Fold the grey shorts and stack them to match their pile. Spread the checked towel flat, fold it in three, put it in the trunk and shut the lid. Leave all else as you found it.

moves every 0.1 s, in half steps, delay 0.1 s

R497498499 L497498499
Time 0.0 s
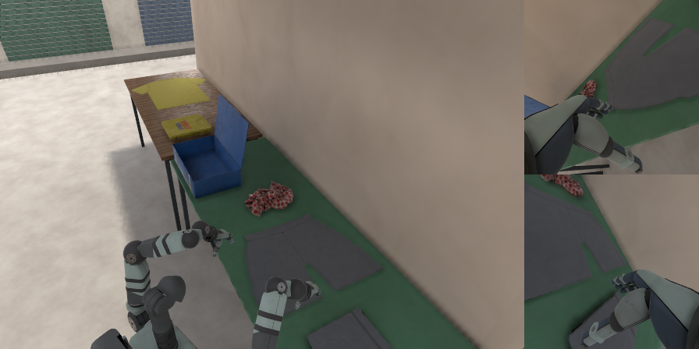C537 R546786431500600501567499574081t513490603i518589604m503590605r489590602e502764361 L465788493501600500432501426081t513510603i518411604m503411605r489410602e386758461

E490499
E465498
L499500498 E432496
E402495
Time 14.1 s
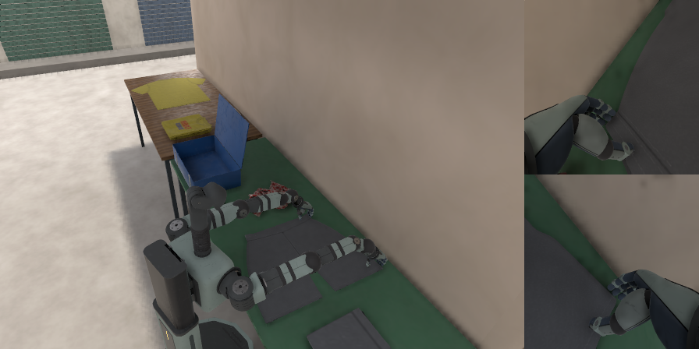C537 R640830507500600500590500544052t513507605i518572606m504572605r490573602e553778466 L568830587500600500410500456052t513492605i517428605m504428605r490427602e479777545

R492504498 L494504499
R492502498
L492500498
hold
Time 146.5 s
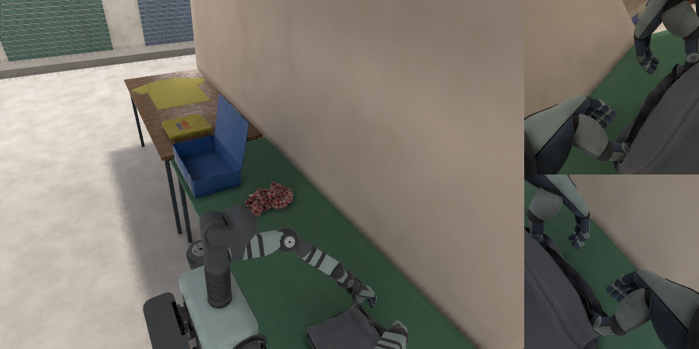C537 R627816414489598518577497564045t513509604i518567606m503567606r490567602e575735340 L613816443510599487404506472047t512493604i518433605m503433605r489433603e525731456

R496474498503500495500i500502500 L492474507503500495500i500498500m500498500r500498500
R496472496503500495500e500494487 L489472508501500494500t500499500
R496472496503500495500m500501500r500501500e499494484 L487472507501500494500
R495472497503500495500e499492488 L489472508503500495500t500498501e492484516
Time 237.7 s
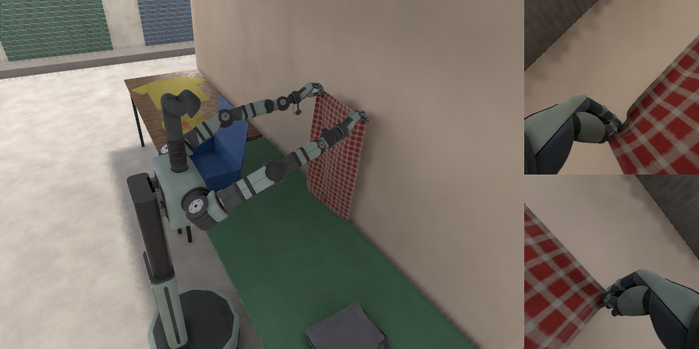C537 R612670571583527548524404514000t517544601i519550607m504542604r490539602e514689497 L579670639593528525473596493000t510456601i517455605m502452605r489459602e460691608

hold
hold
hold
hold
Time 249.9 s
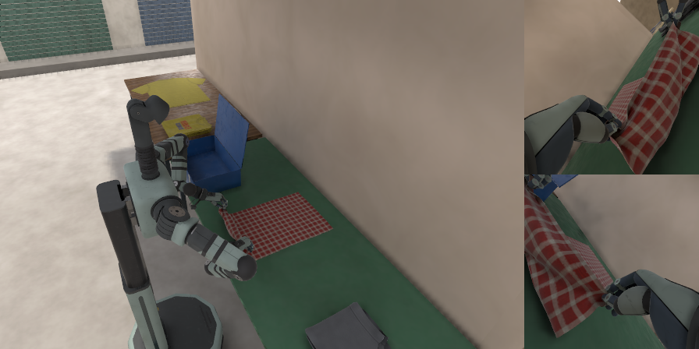C537 R490808511531590531565456562000t518546601i521551607m504540603r490539602e489746435 L457808580544590500410544499000t510455601i517455605m502452606r489459602e400736627

hold
hold
hold
hold
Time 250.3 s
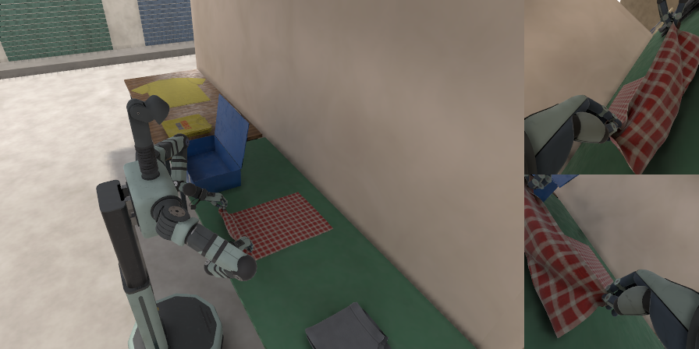C537 R490808511531590531565456562000t518546601i521551607m504541603r490539602e489747435 L457808580544590500410544499000t510455601i517455605m502452606r489459602e399736627

hold
R492504498 L493506496e490508502
R484512497501498498500e489520495 L485512495e481518502
R478518496e480530486 L478518494e473528500
R473522491501498498500e475534483 L475522492501500498500e468534498
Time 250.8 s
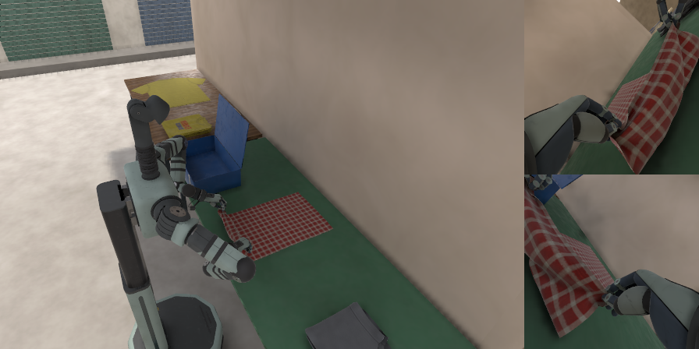C537 R488810511532590531564456563000t517546601i521551607m504541603r490539602e487750434 L454811579544590500410544499000t510455601i517455605m502452606r489459602e396740627

R469526491e472536484 L469526491e464538496
R467530490503498499500e469538485 L465528489499502497500e463538493
R466530488503498499500e468536484 L466530488e465538489
R466530488501498498500e466532483 L468530489501500498500e466538488
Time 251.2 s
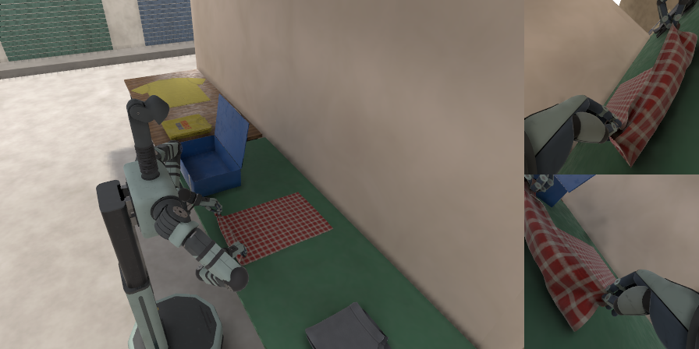C537 R481817509532589533563454563000t517546601i521551607m504541603r490539602e480758430 L448817577546589500411546500000t510455601i517455605m502452606r489459602e388748626

R468530489501498498500e466530483 L468530489501500498500e467538486
R467530486504498497500e467528486 L467530486499500497500e467536486
R467528486504498497500e465528485 L467528486500500496500e468534484
R467528486e463526484 L467528486e469534482
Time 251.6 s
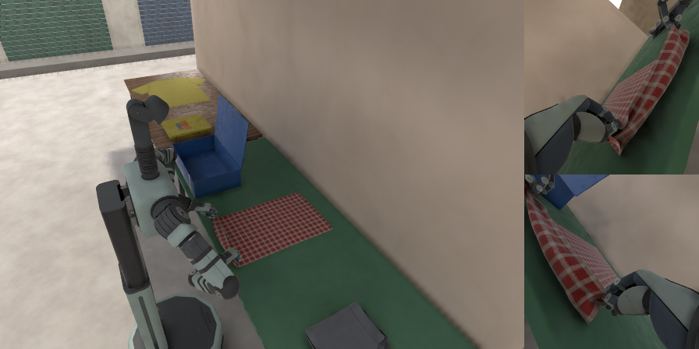C537 R475823506533588534561452563000t517546601i521551607m504541603r490539602e473765427 L441823575547588500412547500000t510455601i517455605m502452606r489459602e381756623

R467530486501500498500e462526486 L466528483501500498500e469532482
R468528484e462524486 L466528483499500497500e469530481
R468526484503500499500e462520486 L469526485499500497500e471526481
R471524486504500497500e464516487 L474522485501500498500e473522482
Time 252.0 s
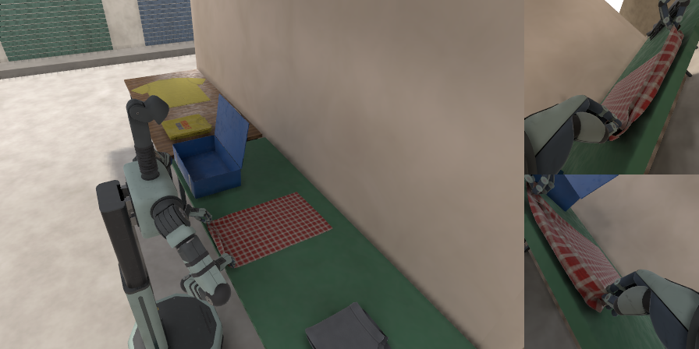C537 R468829503534587535561451563000t517546601i521551607m504541603r490539602e464770424 L435829572549587500413549499000t510455601i517455605m502452606r489459602e374762619

R477518489e471512490 L478518487501500498500e477518484
R483514489e479508492 L483514489e484514488
L489508495
R496502498
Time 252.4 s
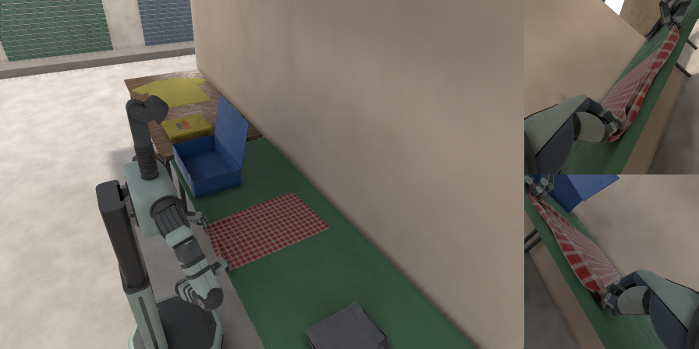C537 R465832501535587536560450562000t517546601i521551607m504541603r490539602e460772422 L431832569550587500413550499000t510455601i517455605m502452606r489459602e371765616

hold
hold
hold
Ri496479491 Lt506483490
Rt498510494i496482493m499499499r500502500 Lt505490494i500511495m501508496r500498500
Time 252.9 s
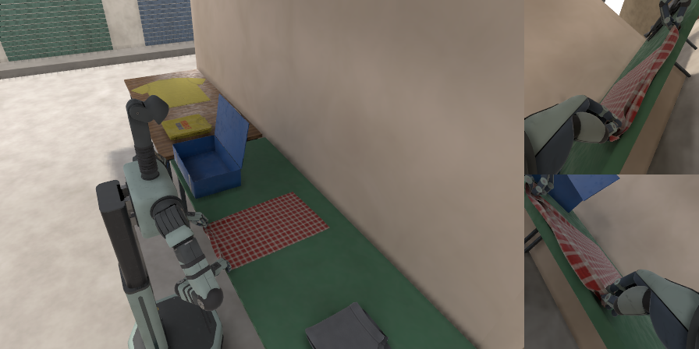C537 R465832501535587536560450562000t517546601i520551607m504541603r490539602e460772422 L431832569550587500413550499000t510455601i517455605m502452606r489459602e371765616

Rt497496500i498490496m499504501r500506500 Lt503503501i500503499m501503499r500495500
Rt497486503i500496498m499507502r500506500 Lt502513503i500498500m501500499r500494500
Rt497484504i500497498m500508502r500506500 Lt502514504i500496500m501500499r500494500
Rt496485504m500506502r500505500 Lt503515505i500496501
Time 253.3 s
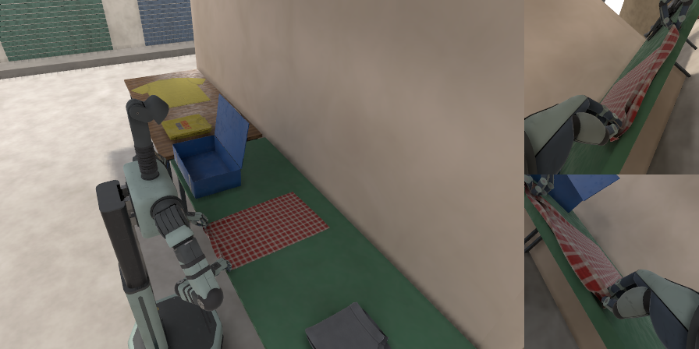C537 R465832502535587536560450562000t514538602i518549606m503545605r490545602e460772423 L431832570550587500413550499000t510461602i518454605m503451606r489454602e371765616

Rt498490502m500503501r500504500 Lt503512503i500496501m501500500r500497500
Rt499496500i500503500m500502500r500504500 Lt501505500m500498500r500497500
Rt500500499 Lt500501499
Lt499498499
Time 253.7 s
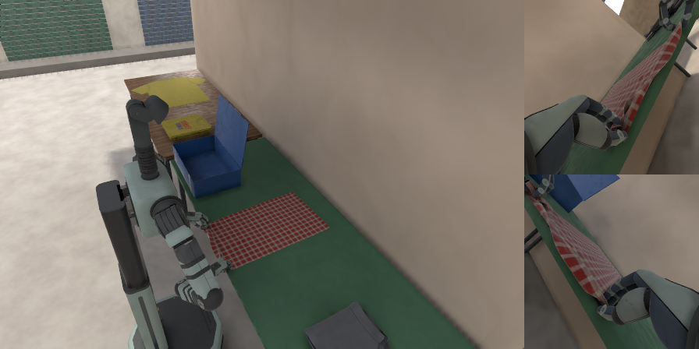C537 R465832502535587536560450562010t512527605i518549605m503550605r490550602e460772423 L431832570550587500413550499011t514473605i518450606m503450605r489450602e371765616

Rt501500500i500502501m500502500r500502500 Lt499499499m500498500r500499500
Rt500498500i500503500m500503500r500503500 Lt499501500i500498499m500497500r500497500
Ri500502500
Rt500498500
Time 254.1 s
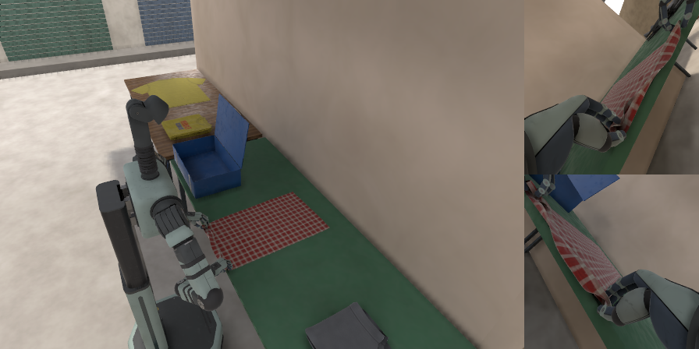C537 R465832502535587536560450562012t512527604i518552605m503552605r490553602e460772422 L431832570550587500413550499012t513473604i518449605m503448605r489448602e371765616

Rt500498500i500502500m500501500r500501500 Lt500502500i500498500m500499500r500498500
Rt500497500i500503500m500502500r500502500 Lt500503500i500497500m500498500r500498500
Rm500502500r500502500 Lm500498500r500498500
hold
Rt500498500i500502500m500502500r500502500 Lt500502500i500498500m500498500r500498500
Rt500497500i500502500m500503500r500503500 Lt500503500i500497500m500497500r500497500
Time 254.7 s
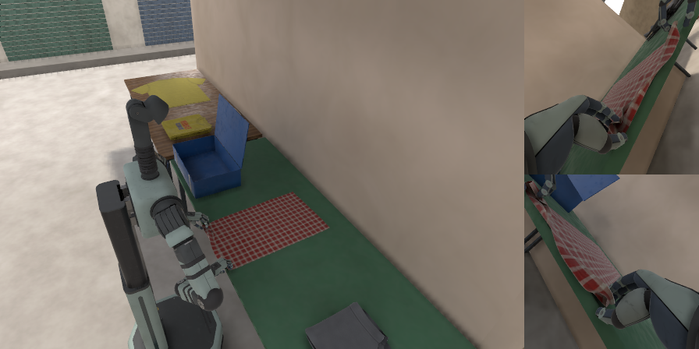C537 R465832502535587536560450562019t512523604i518555605m503555605r490555602e460772422 L431832570550587500413550499019t512476604i518445605m503445605r489444602e371765616

Ri500502500
hold
Ri500502500m500502500r500502500 Lt500502500i500499500m500498500r500499500
Rt501498500i500503500m500503500r500503500 Lt500503500i500498500m500497500r500498500
Rm500502500r500502500 Lm500498500
hold
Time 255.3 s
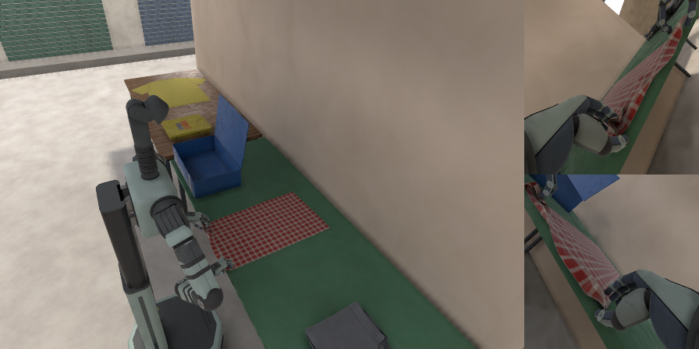C537 R465832502535587536560450562028t513519604i518560605m503560605r490560602e460772423 L431832570550587500413550499029t512481604i518440605m503440605r489440602e371765616

Rt500498500i500501500m500501500r500501500 Lt500502500i500498500m500499500r500498500
Rt500497500i500502500m500503500r500503500 Lt500503500i500497500m500497500r500497500
hold
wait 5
R494494495t500499500i500501500 L492494498t501501500i500499500m500499500r500499500
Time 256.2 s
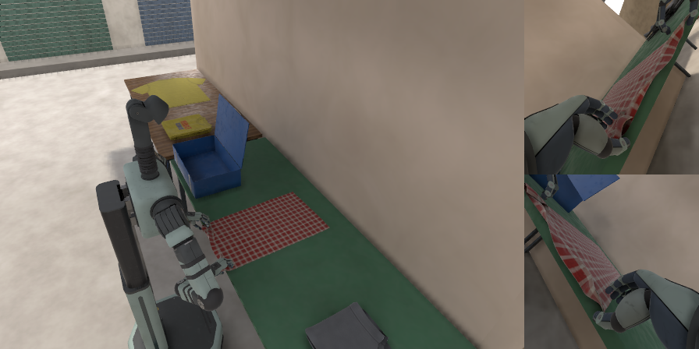C537 R465832502535587536560450562033t513517604i518562605m503563605r490563602e460772423 L431832570550587500413550499034t512484604i518438605m503437605r489437602e371765616

R487488489t500498500i500502500m500501500r500501500e488494483 L484490497t501502500i500498500r500498500e479496501
R480482481t500497500i500503500m500503500r500502500e478490472 L476482495t500503500i500497500m500498500r500497500e466492501
R476476477t500498500i500502500m500502500e477488466 L469476491t500502500i500498500r500498500e459488502
R476472477499500502500t500497500i500502500m500502500r500503500e477482464 L466470492499500502500t500502500i500498500m500498500r500498500e459482502
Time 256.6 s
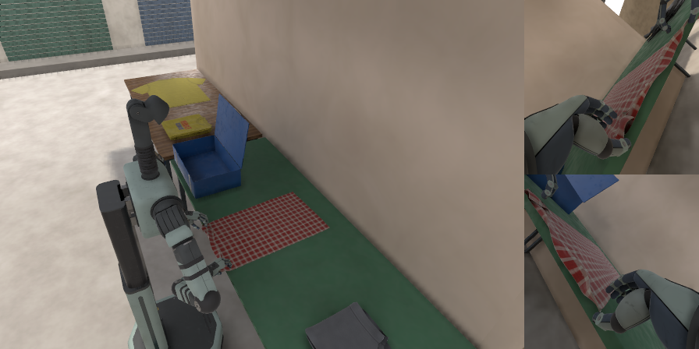C537 R461829498534587536560450563038t512514604i518565605m503565605r490565602e456770418 L427829569550587500413550499039t513486604i518435605m503435605r489434602e365763616

R478470478496500503500t500498500r500502500e479478465 L470468494500498504500e461480503
R479468479496500504500t500498500i500502500m500502500r500502500e481476466 L473466496501496507500t500502500i500498500m500498500r500498500e461478503
R480466481495500506500e482478469 L473468496501496507500e463478502
R485472486496500504500t500498500i500502500r500501500e486480475 L479474498499496506500m500498500
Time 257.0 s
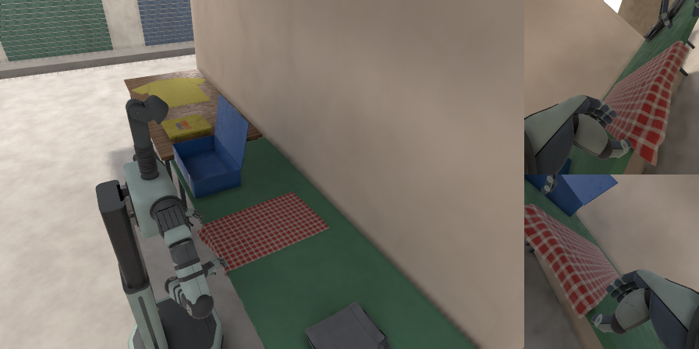C537 R457823494532589533562454564041t512512604i518566605m503566605r489567602e453767412 L421823568546589501411546498042t512488604i518433605m503434605r489433602e358760617

R489480490m500501500r500501500e490488484 L487480500t500501500
R496490496499500502500e495494491 L493490501
hold
R500500500500500500500
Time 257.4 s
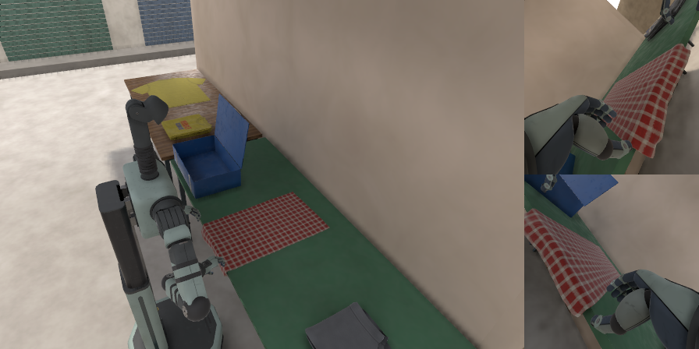C537 R455820493530590531562456565044t512511604i518568605m503568605r489568602e451764408 L419820568544590501410544496044t512489604i518433605m503432605r489432602e355757618

hold
hold
hold
hold
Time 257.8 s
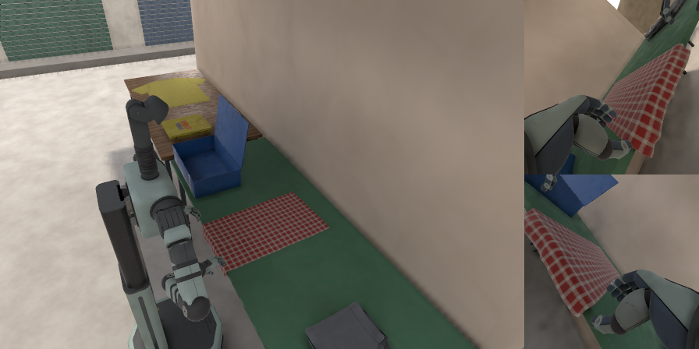C537 R455820493530590532562456565044t512511604i518568605m503568605r489568602e450764408 L419820568544590501410544496044t512489604i518433605m503432605r489432602e355757618

B504501500
B516504500
B532507500
L506502505499500502500 B544510501
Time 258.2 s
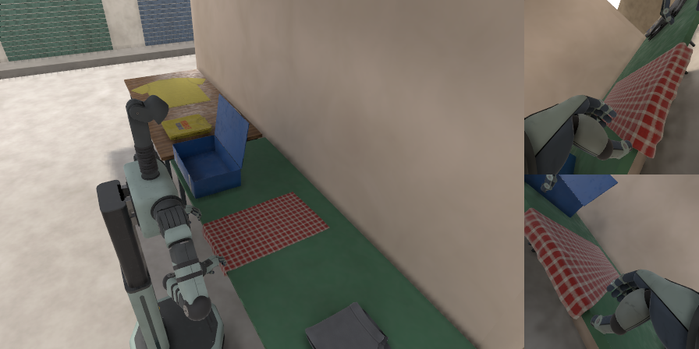C537 R459819496531590532562455565044t512511604i518568605m503568605r489568602e456764412 L422819571545589502411545497044t512489604i518433605m503432605r489432602e360757622

B549511501
B547511501
B539509500
B524505500
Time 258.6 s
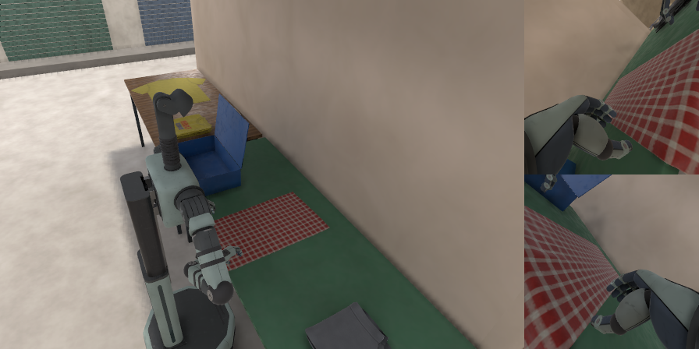C537 R476820509530590531562457565044t512511604i518568605m503568605r489568602e468764423 L439820584543590501410544496044t512489604i518433605m503432605r489432602e372757632

B509502500
hold
R495498493
hold
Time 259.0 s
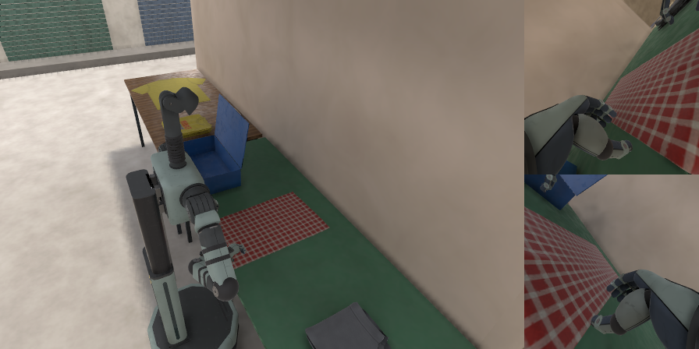C537 R477820511530590532562456565044t512511604i518568605m503568605r489568602e473764427 L440820586544590502410544496044t512489604i518433605m503432605r489432602e377757636

hold
hold
L502500501
hold
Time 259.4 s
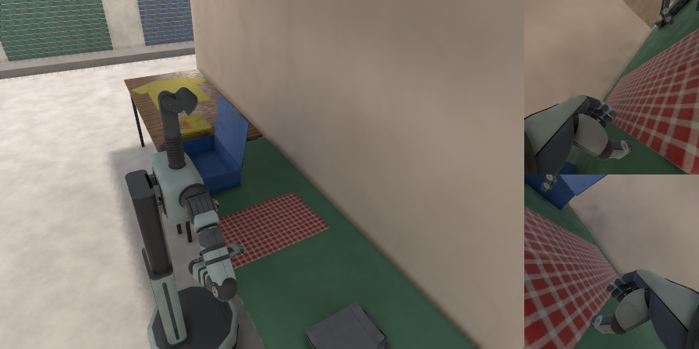C537 R478820511530590532562456565044t512511604i518568605m503568605r489568602e473764426 L441820586544590501410544496044t512489604i518433605m503432605r489432602e377757636

hold
R510492507499502502500t500499500i499501500m500501500r500501500 L512492504499498502500t500502500i500498500m500499500r500498500
R525484517496504504500r500502500 L530484511500496504500
R540476527495506506500t500497500i500503500m500503500r500503500 L547476517500494509500t500503500i500497500m500497500r500497500
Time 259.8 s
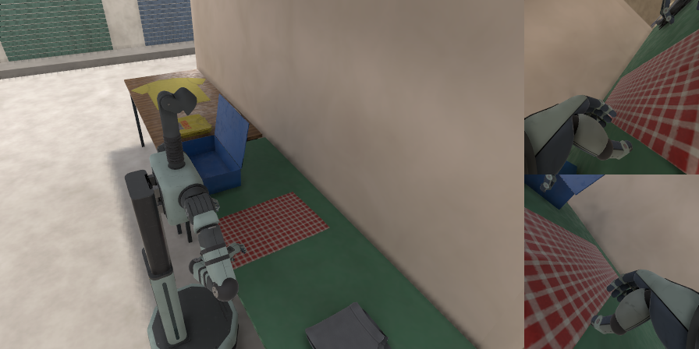C537 R480818512529591530564458564045t512510604i517568605m503568605r489569602e474764427 L444818587543590502410543495046t512490604i518432605m503431605r489431602e378756637

R550472534494506508500t500499500i500501500m500501500r500501500 L558472522499492511500t500501500i500499500m500499500r500499500
R560468541492508507500t500496500i500504500m500504500r500504500 L567466527498490513500t500504500i500496500m500496500r500496500
R565464544491508509500t500499500i500501500m500501500r500501500 L573464527498488513500t500501500i500499500m500499500r500499500
R569466545491510509500t500496500i500504500m500504500r500504500e538510537 L578466527498488513500t500504500i500496500m500496500r500496500
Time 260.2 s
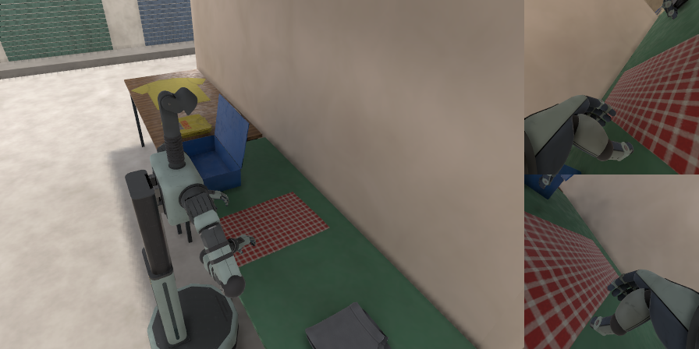C537 R492812520525594524570465563051t512508604i518571605m503571605r489572602e481765432 L457812592534594504407534488052t512493604i518429605m503428605r489428602e384754640

R569470545490510511500t501499500i500501500m500501500r500501500e543506539 L578470527498490513500t500501500i500499500m501499500r500499500
R568476547490510511500t501496500i500504500m500504500r500504500e554494540 L575474528497490514500t500504500i500496500m501496500r500496500
R565478544491508509500t500499500i500501500m500501500r500501500e563470531 L572480527498490513500t500501500i500499500m500499500r500499500
R552486535495506506500t500496500i500504500m500504500r500503500e557454515 L557488524499490511500t500504500i500496500m500496500r500496500
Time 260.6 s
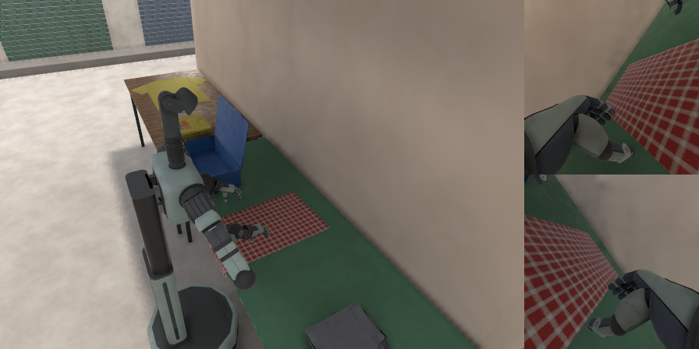C537 R505807529520597517575474560056t513505604i518574605m503574605r489574602e489765439 L472807598526597504405526481056t512495604i518426605m504426605r489425603e392750643

R538492523496506504500t500494500i500506500m500506500r500506500e545452504 L539494517499494506500t500507500i500494500m500494500r500494500e537462516
R528496516496504504500t500493500i500506500m500507500r500507500e534456503 L528496512500496504500i500494500m500494500r500494500e536464513
R523498516498504504500i500504500e526472506 L527498509497496505500m500496500e537470507
R525500517498504504500t500499500i500500501m501500500r500500499e515492514 L530498511497496505500t500501500i499499500m500499500r500499500e539474506
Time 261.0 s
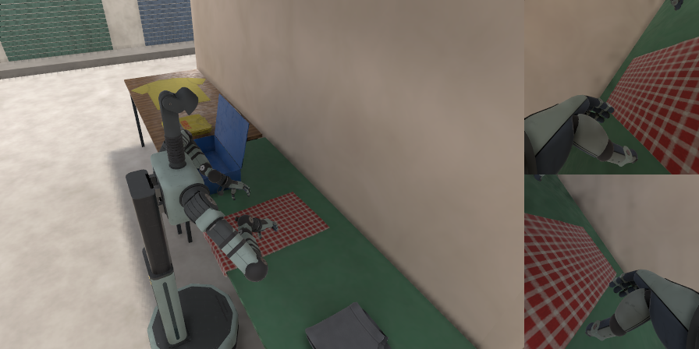C537 R515805535517598513579478558069t513498604i518580605m503581605r489581602e500755441 L482805602521598505405521476069t512502604i518420605m503420605r489419603e402740647

R534500521497504505500t500498500i500502500m500502500r500502500e509514527 L537500516499494506500t501502500i499498500m500498500r500498500
R540502522496504504500e507526539 L540500518499494506500
R543502526496504504500t500499500i500501500m500501500r500501500 L544500520497494505500t501500500i500500501m500499500r501500500
R551500532496504507500t500498500i500502500m500502500r500502500 L555500525497494505500t500502500i500498500m500498500r501498499
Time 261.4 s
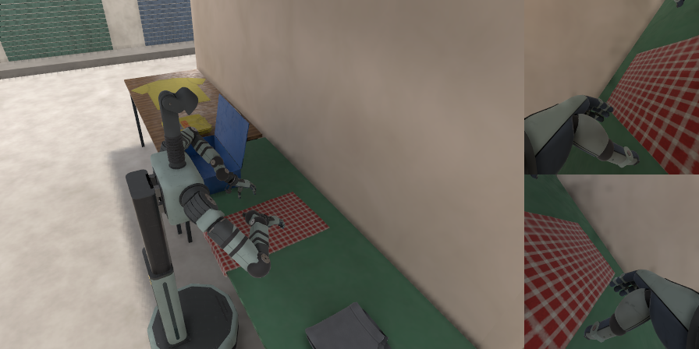C537 R524805541515598510581482556073t513497604i518582605m503582606r489583602e502759449 L491805606517598505406517472073t513503604i517418605m503418605r489418603e411737647

R565498541496506507500t500499500i500501500m500501500r501500500 L565498530498494508500t500501500i501500500m500499500r500499500
R574498548494506508500t500497500i500503500m500503500r500503500e524512579 L575498533498492508500t500503500i500497500m500497500r500496500
R578500550494506508500t500499500i500501500m500501500r500501500e523506580 L579498535498490508500t500501500i500499500m500499500r500499500
R578498550495508506500t500497500i500503500m500503500r500503500e524496577 L581498535496492507500t500503500i500497500m500497500r500497500
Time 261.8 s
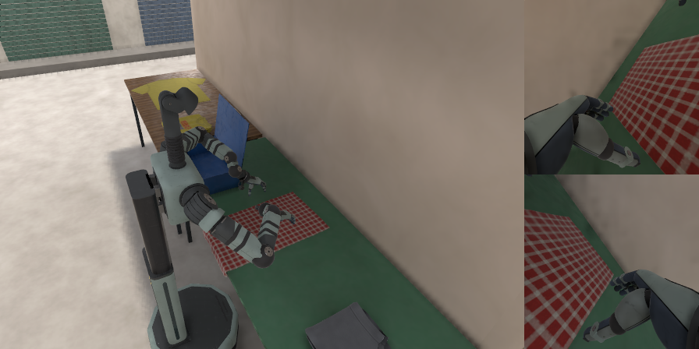C537 R539805550509599506585489552078t512494604i518585606m503584606r489585602e507761464 L506805613511599504407512466078t513506604i518415606m503416605r490415602e425735644

R578496550495508506500t500499500i500501500m500501500r500501500e524486577 L579498535496492507500t500501500i500499500m500499500r500499500
R580496551496506507500t500497499i500503499m500503499r500503500e523478580 L579496535498492508500t500503499i500497499m500496500r500497500
R582498552496506507500t501500500i499500500m500501500r500501500e522472582 L581496535498492508500t500501500i500501500m500499500r500499500
R579498548496506504500t500497499i500502499m500503500r500503500e517468582 L575498533498492508500t500503499i500498499m500497500r500497500
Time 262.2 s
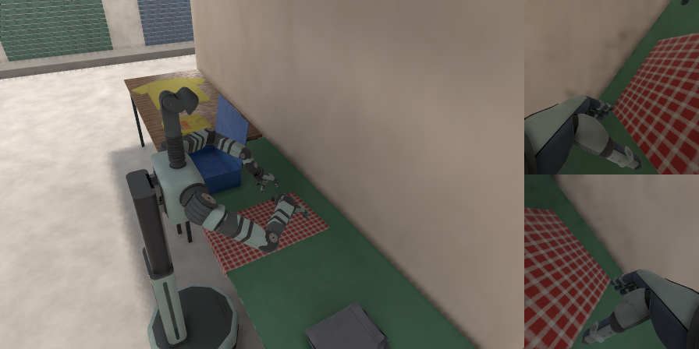C537 R556805561504600503587496548081t512492604i518586605m503587605r489587602e512757481 L523805620505600501408505461081t513508604i518416606m503413605r490413602e438734638

R573498543496506504500t500501500i500501500m500499500r500499500e513464582 L569496532499492506500t500499500i500498499m500501500r500500499
R559498534498506504500t500498500i500504499m500502500r500503500e507466572 L556496528498494504500t500502499i500494498m500497500r500498500
R545498527498506504500t500498500m500502500r500502500e502470563 L541498520499494502500m500498500r500498500
R526496515 L523496512
